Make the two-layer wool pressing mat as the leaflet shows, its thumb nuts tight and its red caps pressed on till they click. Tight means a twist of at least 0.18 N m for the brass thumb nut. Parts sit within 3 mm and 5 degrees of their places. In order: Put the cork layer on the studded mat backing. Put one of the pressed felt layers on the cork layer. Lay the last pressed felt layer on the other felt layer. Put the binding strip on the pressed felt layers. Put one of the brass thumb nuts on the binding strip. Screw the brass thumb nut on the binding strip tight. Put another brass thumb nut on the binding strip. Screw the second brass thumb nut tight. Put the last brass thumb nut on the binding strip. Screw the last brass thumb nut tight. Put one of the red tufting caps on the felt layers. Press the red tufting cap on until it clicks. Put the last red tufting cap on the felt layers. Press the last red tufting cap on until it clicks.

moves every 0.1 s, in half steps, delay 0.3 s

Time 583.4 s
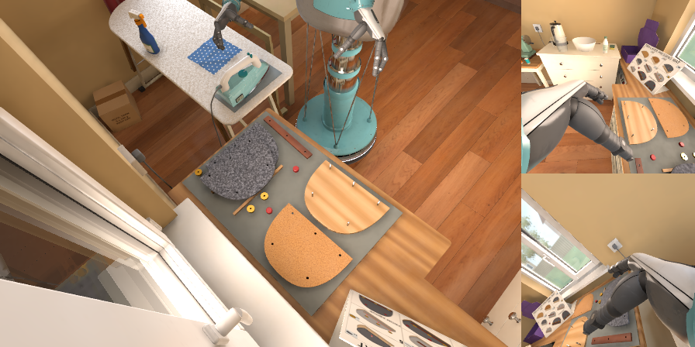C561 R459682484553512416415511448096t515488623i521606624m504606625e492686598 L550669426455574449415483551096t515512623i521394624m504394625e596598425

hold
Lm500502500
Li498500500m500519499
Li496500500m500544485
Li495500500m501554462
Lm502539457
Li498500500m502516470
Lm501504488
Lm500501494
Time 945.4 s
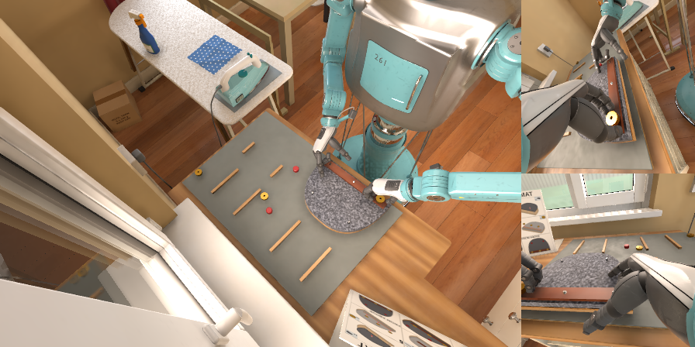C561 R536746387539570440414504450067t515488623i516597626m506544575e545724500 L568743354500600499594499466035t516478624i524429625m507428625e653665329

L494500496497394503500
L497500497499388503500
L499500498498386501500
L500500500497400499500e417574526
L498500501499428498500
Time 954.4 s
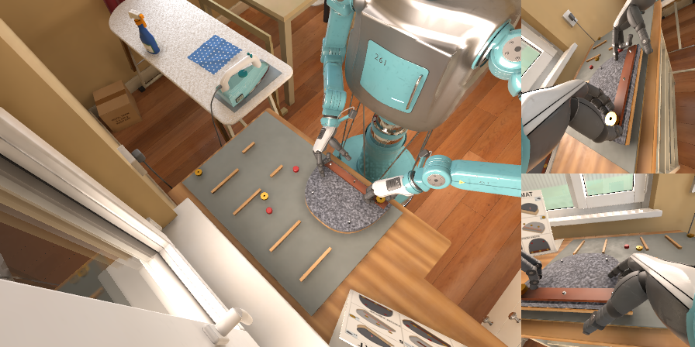C561 R536746387539570440414504450067t515488623i515596626m506544575e545724500 L568743354501600500600499507034t516477624i524429625m506428625e657673332

Ri496498500 L497500499498402501500e424576526
Ri496499499 L498500501497428499500e433548517
L500502500497456499500
L500502500499480498500
hold
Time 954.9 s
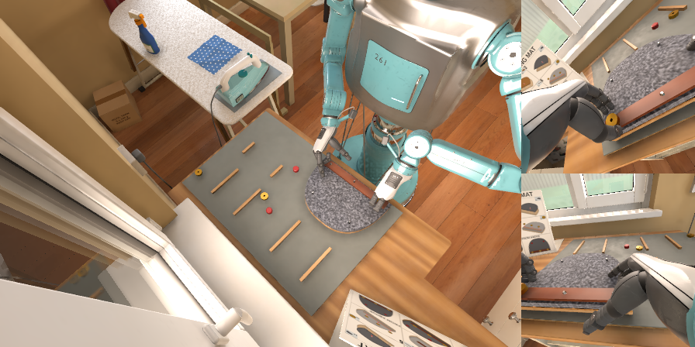C561 R536746387539570440414504450067t515488623i515597626m506544575e545724500 L567743354499600501553500585034t516477624i524429625m506428625e645691338

hold
Ri496497500
hold
Ri497496501
hold
Ri497495501
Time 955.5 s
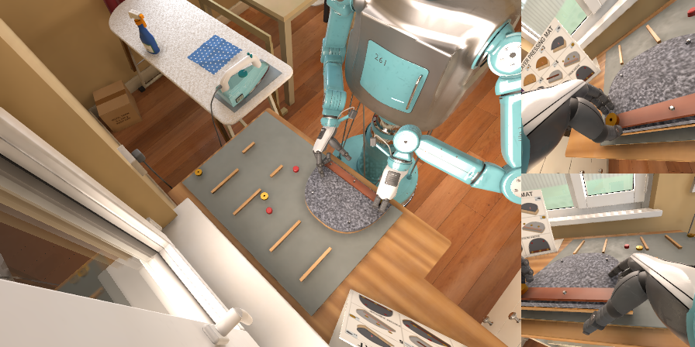C561 R536746387539570440414504450067t515488623i515597625m506544575e545724500 L568743354500600500535500594034t516477624i524429625m506428625e640695340

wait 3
Ri496497500
hold
Ri496498500
hold
Ri496499499
hold
Ri496499499 Lt500497500i500502500m501502500
Lt500492500i500507500m501508500
Ri496498500 Lt500499500i500500501m500500501
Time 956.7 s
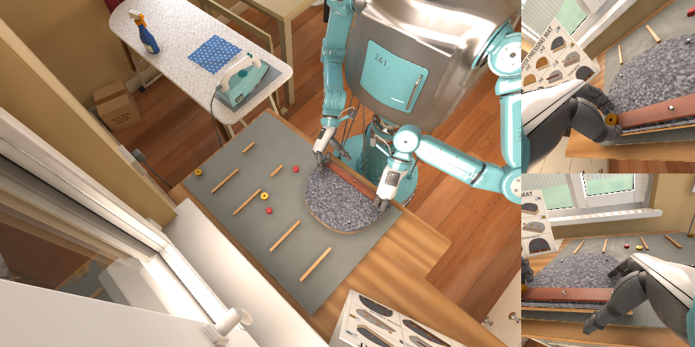C561 R536746387539570440414504450067t515488623i516597626m506544575e545724500 L568743354500600500535500594034t516477624i524429625m506428625e640695340

Lt500495499i499500500m500501500
Ri496497500 Lt500489497i499502499m500502498
Ri496496501 Lt501482495i499507498m500507497
hold
Ri496495500 Lt501485496i500506499m499508498
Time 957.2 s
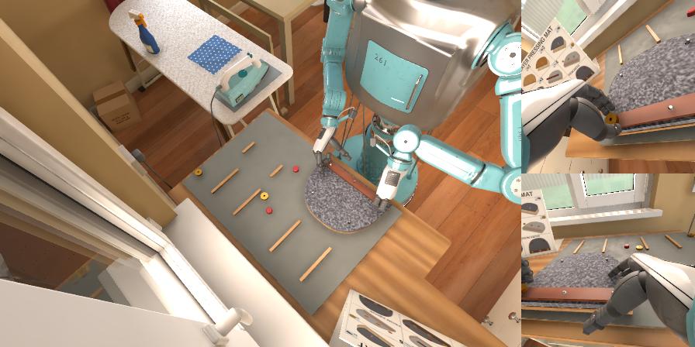C561 R536746387539570440414504449067t515488623i516597625m506544575e545724500 L568743354500600500535500594027t516473624i523432625m506432625e640695340

Ri496496500 Lt500492498i500503500m500506499
Ri496497500
L499500498500504500500
L499500498499518498500t500489497i500504499m499507498
L500500500499538498500
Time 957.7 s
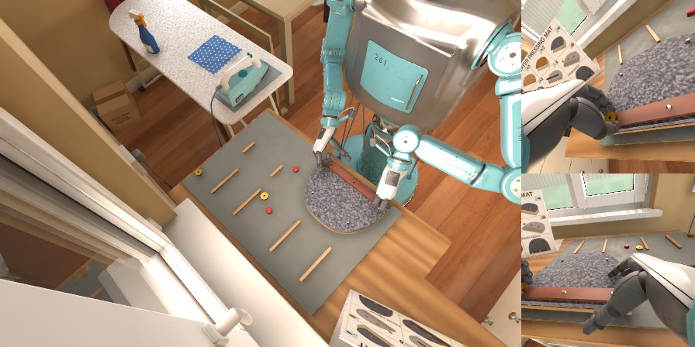C561 R536746387539570440414504449067t515488623i516596626m506544575e545724500 L567743354500600500535500594019t516469623i523436625m506433625e640695340

L500500500500570500500e554446474
Ri496498500 L500502500502596499500t499488497i499504499m500507498
L500500500502608499500t499487496m501508497
L500502500502610499500t500485495i499504499
L500502500502602499500t500483495i499505499m500509497
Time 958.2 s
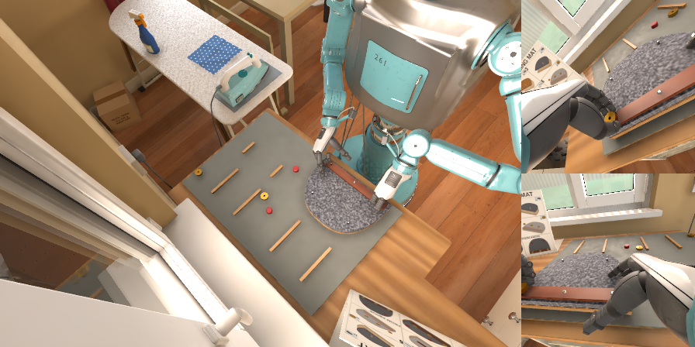C561 R536746387539570440414504449067t515488623i516597626m506544575e545724500 L568743354500600499567501574019t516469624i524437624m506434625e646689337

Ri496498499 L500502500503594501500e507440481
Ri495499499 L500500500503584501500
L499500498502574499500
L497502499502570499500
Ri496498500 L497502499502572499500
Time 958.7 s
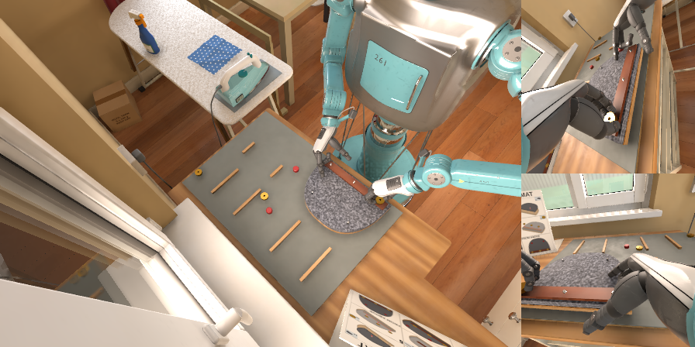C561 R536746387539570440414504450068t515488623i515597626m506544575e545724500 L568743354500600499600499492018t516469624i523438624m506434624e657671332

Ri496497500 L497502499502576499500
Ri497496500 L498500501502578499500
L498500501502588499500e437510491
Ri497495501 L498500501501602497500
Ri497494501 L499500503501610497500
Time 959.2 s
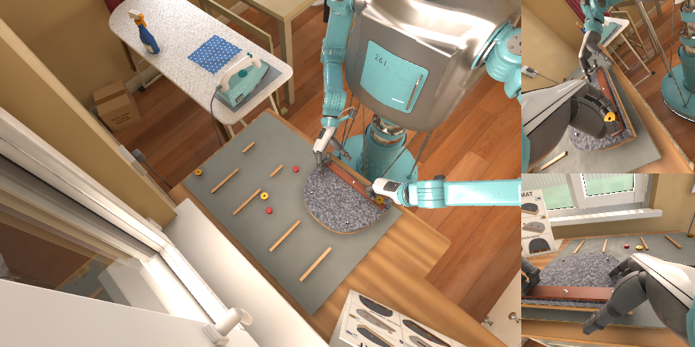C561 R536746387539570440414504450068t515488623i515599625m506544575e545724500 L568743354500600499573499432018t517469624i523438624m506434625e649666328

L497500503501612497500e400510501
Ri497493501 L497500503501612497500
L497500503501612497500
L499500503499612498500t498483494e404498517
L499500503498612496500e412484518
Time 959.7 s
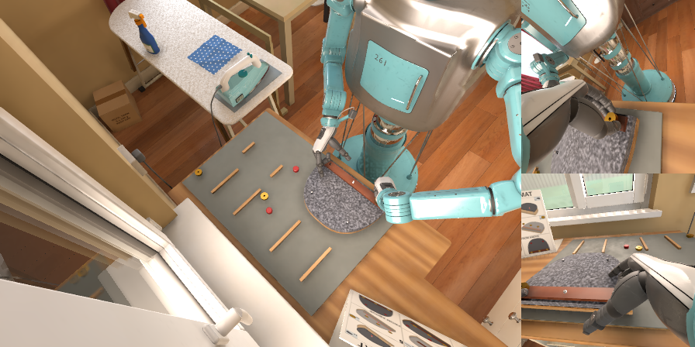C561 R535746387538570440414504450068t515488623i515598625m506544575e545724500 L568743353499600499490499401018t517469624i523438624m506435624e630668327

Ri498494501 L497500503498614496500
L499500503498614496500e433486521
Ri498494501 L499500503499612498500t496483494
L499500503499612498500t496484495
L499498503499594498500t499492498i500502500m500504499e469480509
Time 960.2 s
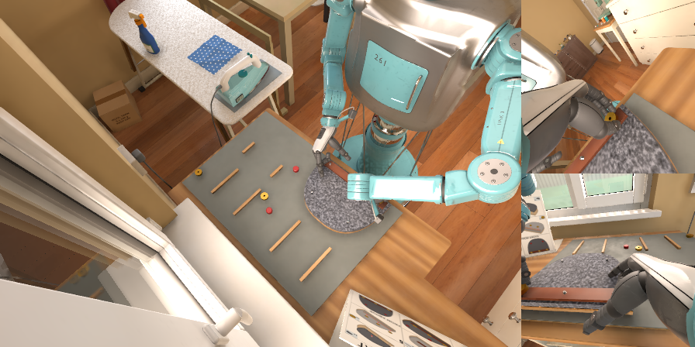C561 R535746387538570439414504450067t515488623i515596626m506544575e545724500 L568743353499600500410499456018t518469624i523438625m506435625e607667331

Ri497495500 L501498502499568498500t501500500i500499500m500501500
Ri497496500 L500500500499528498500t501501500m500499500
L500500500497490499500t501501500i500498500
L500500500498450501500t500501500i500498500m500498500
L502500499500418500500t500503500i500497500m500497500
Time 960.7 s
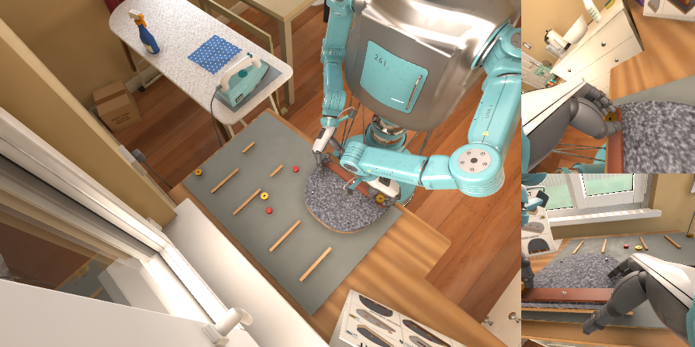C561 R535746387539570439414504450067t515488623i516596626m506544575e545724500 L568743354500600500405500533020t518471624i523437625m506434625e598663334

L502502499500400500500t499506500i500495500m500494500
L500502500500396500500t498506500i500494500m500496500e540512486
L502500499500394500500m500499500
L500500500501394502500
L502502499501396502500e571506481
